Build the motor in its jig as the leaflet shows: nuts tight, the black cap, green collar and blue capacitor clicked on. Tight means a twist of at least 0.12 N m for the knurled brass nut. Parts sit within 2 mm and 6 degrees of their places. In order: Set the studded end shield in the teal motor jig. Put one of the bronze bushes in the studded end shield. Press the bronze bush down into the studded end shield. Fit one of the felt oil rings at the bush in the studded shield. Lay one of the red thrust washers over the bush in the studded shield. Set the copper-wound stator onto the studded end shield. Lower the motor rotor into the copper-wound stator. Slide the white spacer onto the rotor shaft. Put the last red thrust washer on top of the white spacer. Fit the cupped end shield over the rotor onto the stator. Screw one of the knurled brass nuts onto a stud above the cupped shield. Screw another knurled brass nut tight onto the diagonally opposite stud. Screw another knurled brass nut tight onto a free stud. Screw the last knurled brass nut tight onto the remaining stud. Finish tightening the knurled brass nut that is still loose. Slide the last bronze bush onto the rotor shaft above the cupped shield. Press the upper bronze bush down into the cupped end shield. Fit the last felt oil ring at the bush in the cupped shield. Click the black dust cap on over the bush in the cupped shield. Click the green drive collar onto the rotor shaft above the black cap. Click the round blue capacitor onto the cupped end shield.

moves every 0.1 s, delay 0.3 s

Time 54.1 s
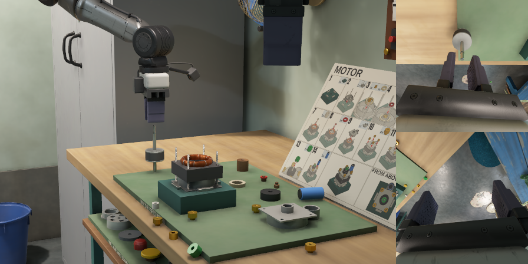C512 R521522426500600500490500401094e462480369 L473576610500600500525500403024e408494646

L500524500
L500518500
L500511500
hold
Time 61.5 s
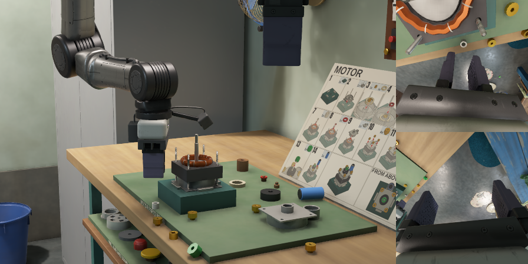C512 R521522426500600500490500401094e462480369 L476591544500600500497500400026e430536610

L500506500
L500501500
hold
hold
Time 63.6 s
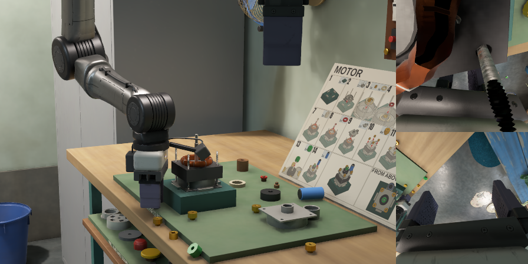C512 R521522426500600500490500401094e462480369 L475604543500600500491500400026e430537608

hold
hold
L500496500
L500488500
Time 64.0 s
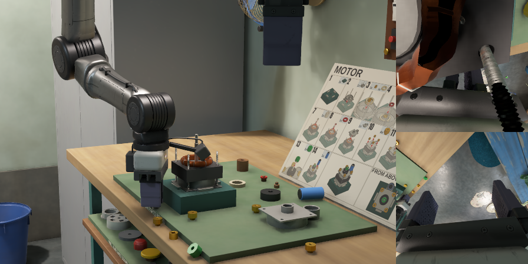C512 R521522426500600500490500401094e462480369 L475604544500600500491500400013e430537608

L500477500500505500500
L500466500500515500500
L501458501500524500500
L504451502500530500500
L509450505500533500500e536488522
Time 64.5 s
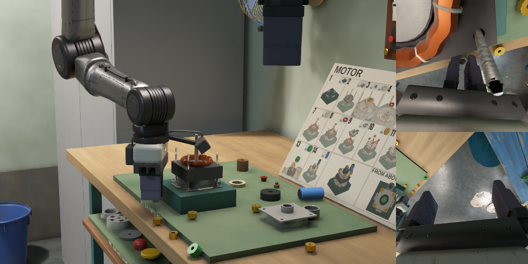C512 R521522426500600500490500401094e462480369 L475597543500600500486500401013e431535611

L517453509500535500500
L526462514500534501500
L533473518500532501500
L535482519500528500500
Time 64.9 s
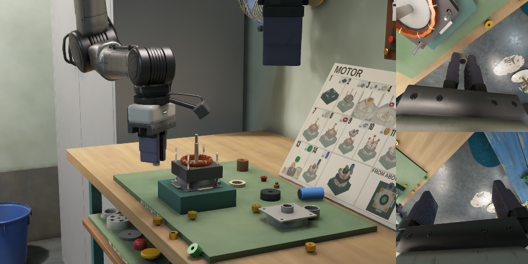C512 R521522426500600500490500401094e462480369 L477580544501600500450500413013e440532618

L531488517500523500500
L522496512500516500500
L513504507500508500500
L506507504
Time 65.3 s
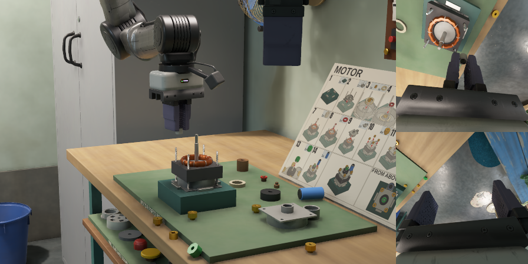C512 R521522426500600500490500401094e462480369 L491566552500600500414500448013e460522628

L503504501
hold
L500501500
hold
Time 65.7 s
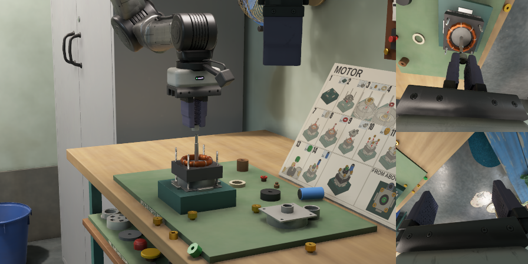C512 R521522426500600500490500401094e462480369 L496567555500600500409500458013e462521629

L500501500
L501503500
L501505500
L500505500
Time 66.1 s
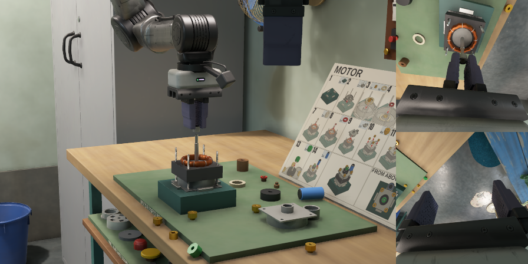C512 R521522426500600500490500401094e462480369 L496568555500600500409500458013e462521629

L500505500
L500505500
L500508500
L500512500
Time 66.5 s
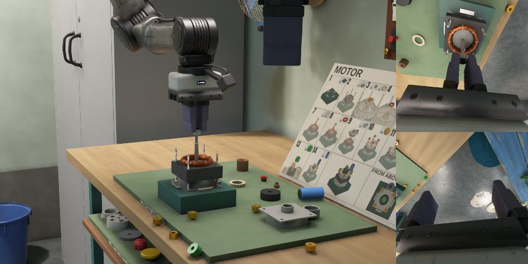C512 R521522426500600500490500401094e462480369 L497569555500600500409500458013e462521629

L500515500
L500516500
L500516500
L500516500
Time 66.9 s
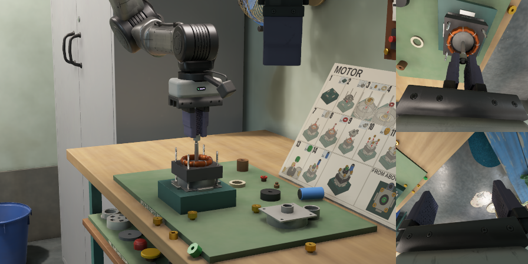C512 R521522426500600500490500401094e462480369 L497574555500600500409500458013e461522628

L500513500
L500509500
L500505500
L500503500
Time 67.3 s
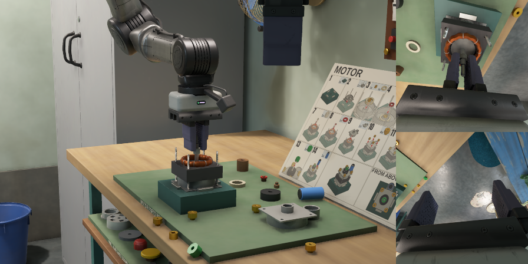C512 R521522426500600500490500401094e462480369 L497580555500600500409500458013e460523627

L500502500
hold
hold
hold
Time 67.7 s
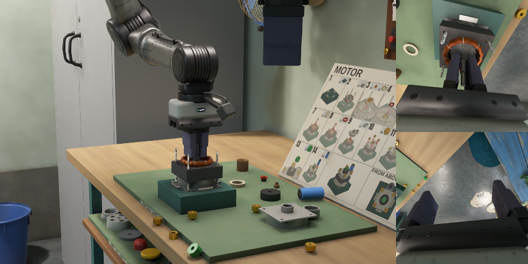C512 R521522426500600500490500401094e462480369 L497583555500600500409500458013e459524627

L500500500500500500515
hold
hold
hold
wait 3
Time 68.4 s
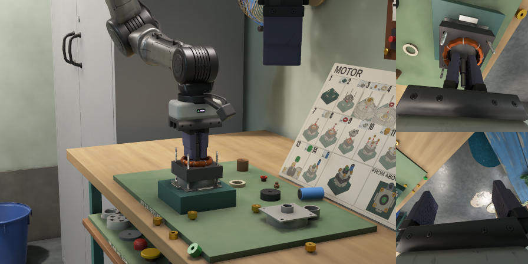C512 R521522426500600500490500401094e462480369 L497583555500600500409500458016e459524627

hold
L500495500
L500486500
L501475501
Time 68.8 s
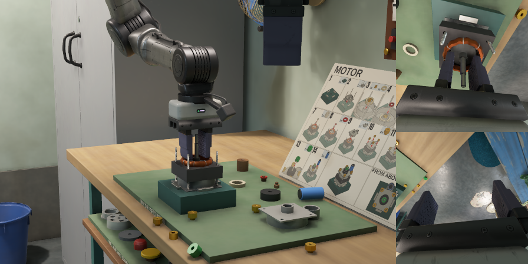C512 R521522426500600500490500401094e462480369 L497583555500600500409500458028e459524627

L502464502
L509464509
L521475519
L529494526
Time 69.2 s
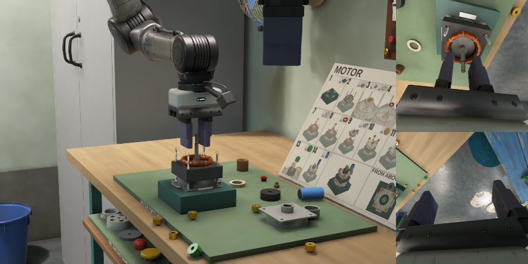C512 R521522426500600500490500401094e462480369 L497573555500600500409500458028e461521629

L533514529
L532528529
L532532529
L532533529
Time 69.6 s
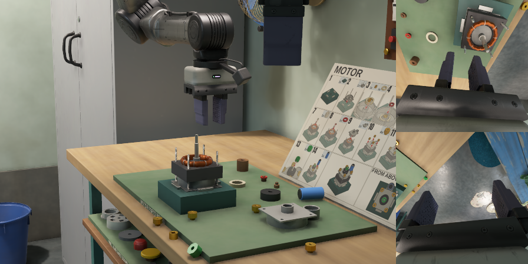C512 R521522426500600500490500401094e462480369 L506568564500600500409500458028e464516633

L532533529
L531532528
L530530527
L527527524
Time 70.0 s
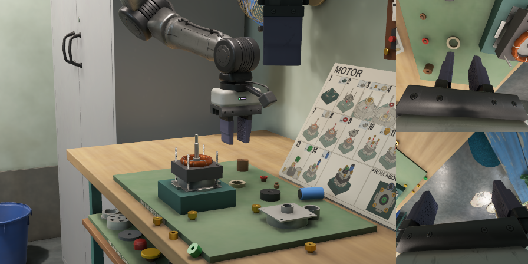C512 R521522426500600500490500401094e462480369 L520582576500600500409500458028e466514634

L523524520
L516520514
L509518508
L504513504
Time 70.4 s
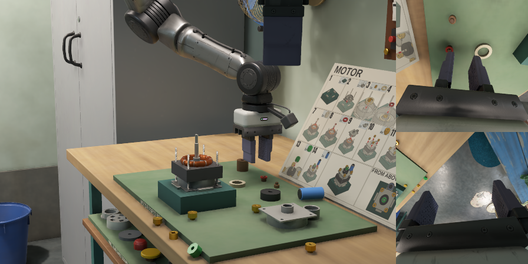C512 R521522426500600500490500401094e462480369 L533595588500600500409500458028e471516630

L501506501
hold
hold
L499504500
